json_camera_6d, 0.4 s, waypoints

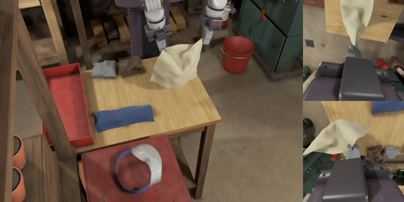R 45 -215 1292, 19 63 76, -95 32 -3, 3. L 226 -252 1310, -14 72 68, -24 -69 69, 2. Base. Camera 1874, -3 -68 -74
{"right": {"position": [0.045, -0.215, 1.292], "rotation": [0.259, 0.712, -0.653, -0.947, 0.319, -0.027], "gripper": 0.003}, "left": {"position": [0.226, -0.252, 1.310], "rotation": [-0.961, 0.068, -0.269, -0.241, -0.686, 0.686], "gripper": 0.002}, "base": [0.000, 0.000, 0.000]}

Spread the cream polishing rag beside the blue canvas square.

{"right": {"position": [0.044, -0.222, 1.288], "rotation": [0.247, 0.714, -0.655, -0.950, 0.311, -0.020], "gripper": 0.001}, "left": {"position": [0.226, -0.260, 1.307], "rotation": [-0.961, 0.068, -0.268, -0.239, -0.689, 0.684], "gripper": 0.000}, "base": [0.000, 0.000, 0.000]}
